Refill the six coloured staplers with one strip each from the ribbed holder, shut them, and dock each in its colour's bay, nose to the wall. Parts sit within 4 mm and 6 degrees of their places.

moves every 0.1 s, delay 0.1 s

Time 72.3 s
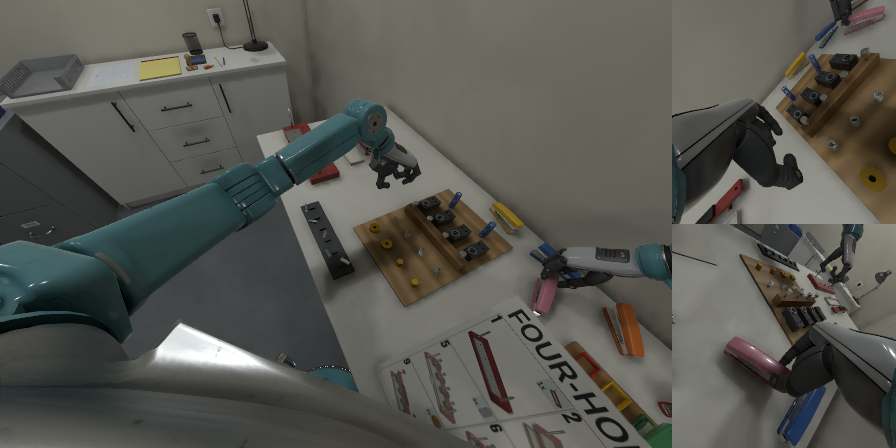C553 R623621303500600500421500561004t516532624i516560625m506543572e618572226 L537605364500600499404500473022t516479607i517428607m506457574e457568318

R499483499i502484494m500500497 L488498494495500499500
R495471500500499500500m500500497 L478497490491500498500
R486462501500498500500m500500497 L469496485487500496500
R476460501500498500500 L463495483485500495500
R467463501500497500500m500500497 L462495481484500495500
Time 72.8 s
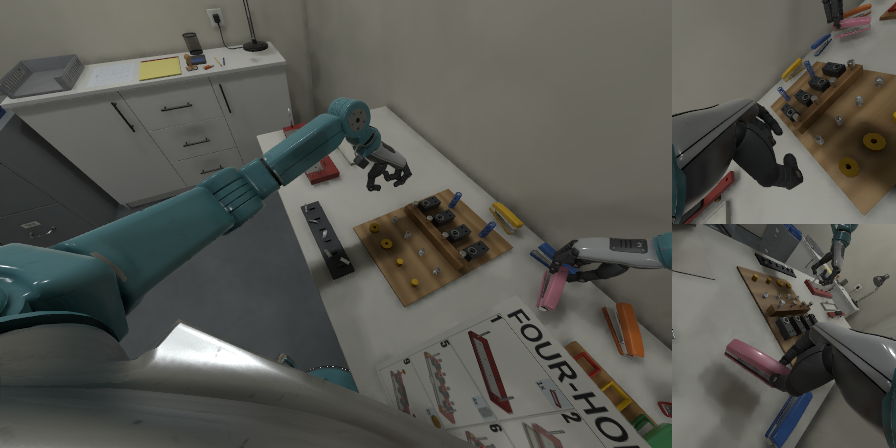C553 R618608304500600500420500559004t516533624i516559625m507544568e621568225 L527604358505599485404500473022t516479607i517427607m506457574e445573317

R461467501500496501500e503493502 L462495481483500496500
R460468501500496501500m500500497 L462495481483500496500
R459468502500495501500 L462495481483500496500
R457470502500494500500 L462495481483501495500
R456472503499493500500m500501498 L466496484485501496500
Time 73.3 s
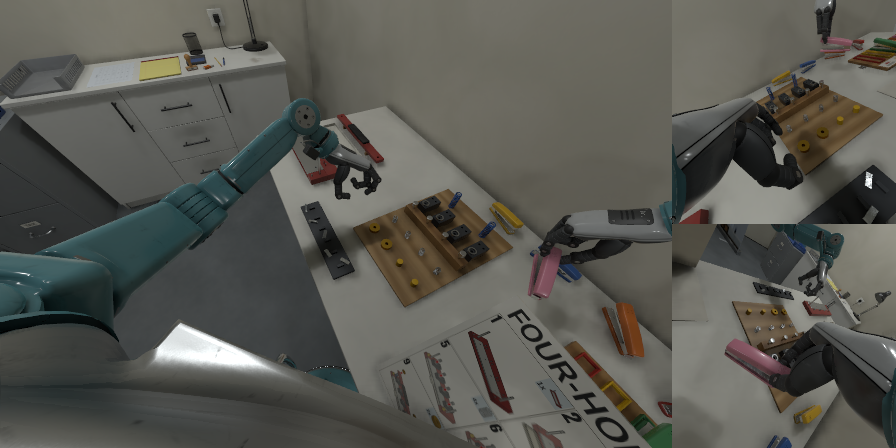C553 R597590304500600501415500553004t516533624i516559625m507544564e621565229 L507600347513589456404500472022t516479607i517427607m506457574e428578313

R455474504500491501500 L474497488488500497500
R454477505500489501500 L484498492492500498500
R453481505500487501500 L493499496
R452484506500485501500
R452488507500483500500
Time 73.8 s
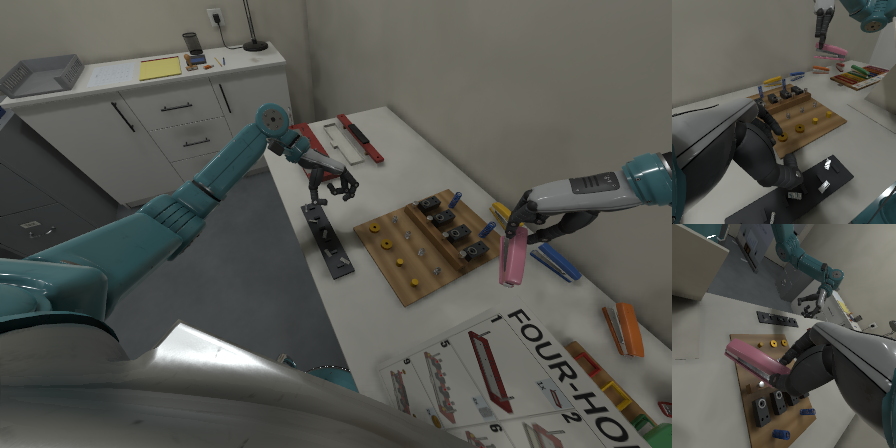C553 R572577307500600500406500535004t516533624i516559625m507545562e615565246 L497599341516581444404500472022t516479607i517427607m506457574e422580311

R452491508500482500500
R451493509500482501500
R451493509500483501500
R451494509500484500500
R450493511500486500500
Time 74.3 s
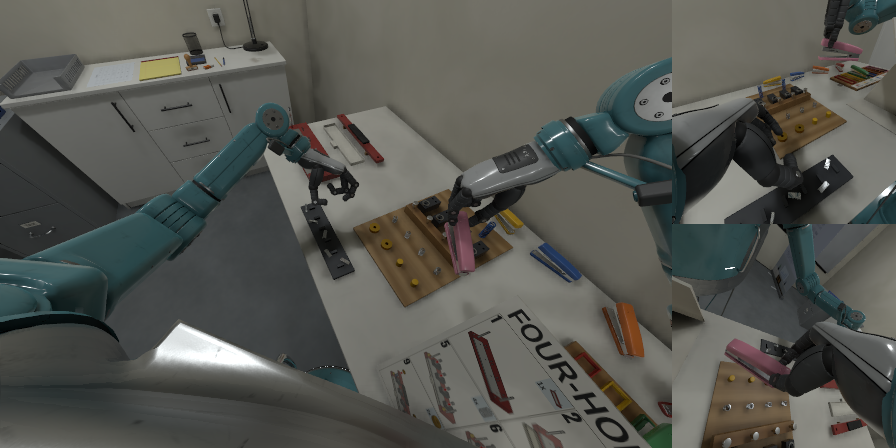C553 R546573311500600500400500503004t516533624i516559625m507545562e600563266 L497599341516581444404500473022t516479607i517427607m506457574e422580311

R449493512500488500500
R450493512500489500500e467483527
R450493512500491501500e473473524
R451493513501493501500e472472521
R451493514501494501500e464478520
